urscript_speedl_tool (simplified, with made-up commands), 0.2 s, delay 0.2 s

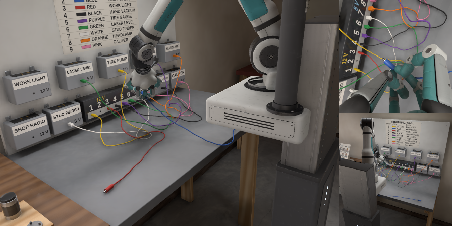R -120 356 1135, -7 85 52, 13 53 -84, 14, tips 0 28 99, 25 -8 108, 7 -1 138, -9 3 142, -25 -8 109. Base. Camera 526, -2 36 93, 100 5 0

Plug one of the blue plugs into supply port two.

speedl(in_tool([-0.096, -0.021, 0.015, -0.10, -0.25, -0.48]), a=5)
rq_move(255)
set_thumb([0.000, 0.000, 0.000])
set_index([0.000, 0.000, 0.000])
set_middle([0.000, 0.000, 0.000])
set_ring([0.000, 0.000, 0.000])
set_little([0.000, 0.000, 0.000])
set_base([0.000, 0.000, 0.00])
